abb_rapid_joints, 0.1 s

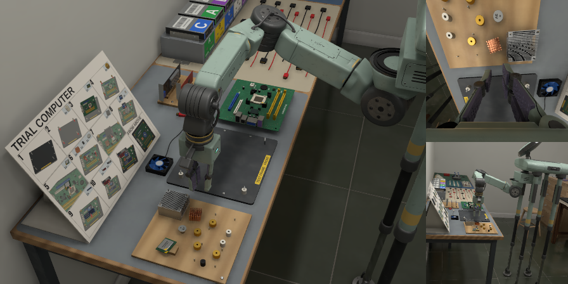R joints 15 107 -88 102 -73 88 2, 618 303 72, 0 -1 -100, 100 -8 0, 22. Torso joints 601. Base. Camera 302 1089 936, 26 -71 -65, -94 -33 -1
MoveAbsJ [14.8,107.3,-88.3,102.0,-72.7,88.4,1.5], vmax, fine, tool0;
g_MoveTo 21.6;
Set_torso [600.8];
Set_base [0.0,0.0,0.0];

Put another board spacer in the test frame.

MoveAbsJ [10.1,108.0,-88.3,104.2,-71.9,87.4,8.3], vmax, fine, tool0;
Set_base [-0.1,0.2,0.0];
